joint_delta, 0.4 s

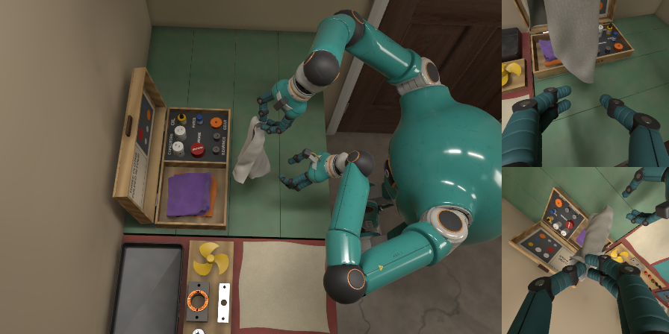R joints 157 38 -71 67 95 -108 -70, 550 11 1156, 42 -1 -91, -63 72 -30, 0, tips 0 -7 143, 12 7 144, -12 8 144. L joints 130 63 -71 140 -115 85 0, 467 35 935, 66 -24 -71, -35 -94 0, 42, tips 0 30 146, 12 -29 147, -12 -29 147. Torso joints 312. Base. Camera 615 608 2126, -3 -44 -90, -100 -2 4

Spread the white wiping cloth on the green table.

R501499500499500499499500t500525484i500480489m500480490 L474469453513375503548513t500507500i500492500m500493500 B500500500
